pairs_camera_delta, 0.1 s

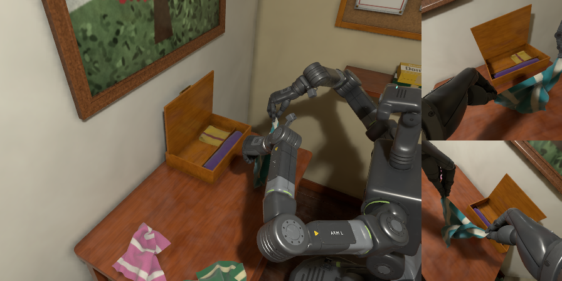R 257 -88 1223, -9 80 59, -99 -15 5, 0, tips 15 45 125, 23 53 126, 4 51 128, -13 47 122, -27 49 110. L 162 49 1121, 12 52 85, 87 36 -34, 0, tips 12 -43 125, 19 -50 125, 4 -48 126, -12 -47 122, -28 -49 109. Camera 982, 0 -78 -62

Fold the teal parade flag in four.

R: position x=+8 y=+6 z=+7 rotation rx=-1.6 ry=+5.4 rz=+3.7 grip=+1 thumb thumb_x=+3 thumb_y=+23 thumb_z=-10 index index_x=-3 index_y=-16 index_z=-6 middle middle_x=+1 middle_y=-10 middle_z=-5 ring ring_x=+0 ring_y=+0 ring_z=+0 little little_x=+0 little_y=+0 little_z=+0 | L: position x=+5 y=-3 z=-14 rotation rx=-6.6 ry=-0.3 rz=+4.7 grip=+1 thumb thumb_x=+5 thumb_y=-25 thumb_z=-10 index index_x=+1 index_y=+15 index_z=-7 middle middle_x=+1 middle_y=+7 middle_z=-4 ring ring_x=+0 ring_y=+0 ring_z=+0 little little_x=+1 little_y=+0 little_z=+0
